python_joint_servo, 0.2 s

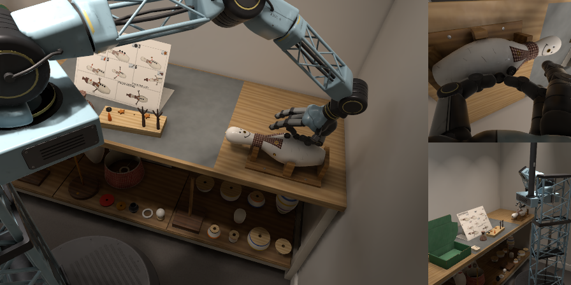R joints 3 82 -38 58 -116 -74 12, 844 -180 157, -7 42 -91, -45 80 40, 14, tips 0 -19 157, 30 95 176, 0 18 160, -30 95 176. Torso joints 741. Base. Camera 23 -619 961, 48 51 -71, 79 -61 10
arm.servo_j([0.055, 1.427, -0.655, 1.016, -2.026, -1.297, 0.214])
arm.gripper.move(0.014)
arm.move_thumb(0.000, -0.019, 0.157)
arm.move_index(0.030, 0.095, 0.176)
arm.move_middle(0.000, 0.018, 0.160)
arm.move_ring(-0.030, 0.095, 0.176)
torso.move(0.741)
base.move(0.000, 0.000, 0.000)

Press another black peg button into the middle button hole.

arm.gripper.move(0.000)
arm.move_thumb(0.000, -0.018, 0.157)
arm.move_middle(0.000, 0.015, 0.159)
arm.move_ring(-0.030, 0.096, 0.176)
